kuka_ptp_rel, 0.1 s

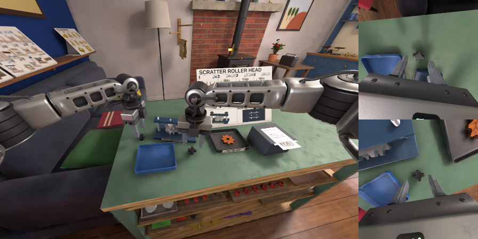R joints 97 23 -101 94 -84 81 78, 449 -60 61, 1 0 -100, -15 -99 0, 52. L joints 86 31 -86 76 -94 91 126, 532 169 62, 0 0 -100, 99 -15 0, 52. Torso joints 347. Base. Head -1 36. Camera 127 -1 415, 81 -1 -59, -2 -100 0

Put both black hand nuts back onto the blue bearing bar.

R: PTP_REL {A1 -0.60, A2 -0.06, A3 -0.34, A4 -0.06, A5 -0.57, A6 -0.54, A7 0.05}
L: PTP_REL {A1 -0.58, A2 -0.02, A3 -0.19, A4 -0.08, A5 -0.36, A6 -0.60, A7 0.20}
